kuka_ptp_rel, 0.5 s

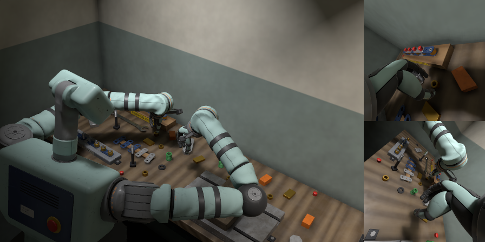R joints 66 77 -25 123 121 -88 32, 472 -188 127, 0 0 -100, 58 81 0, 26, tips 13 20 104, 17 59 105, 4 58 105. L joints 104 23 -73 66 105 -133 159, 636 27 44, 0 0 -100, -64 -76 0, 32, tips 13 -17 104, 18 -61 105, 3 -62 105. Torso joints 147. Base. Camera -497 -643 942, 75 37 -55, 46 -89 4

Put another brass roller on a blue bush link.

R: PTP_REL {A1 0.13, A2 -0.33, A3 -0.27, A4 0.01, A5 -0.37, A6 0.01, A7 0.22}
R: GRIP(25.8)
L: PTP_REL {A1 -0.15, A2 0.36, A3 -0.01, A4 0.39, A5 -0.05, A6 0.04, A7 -0.01}
L: GRIP(32.4)
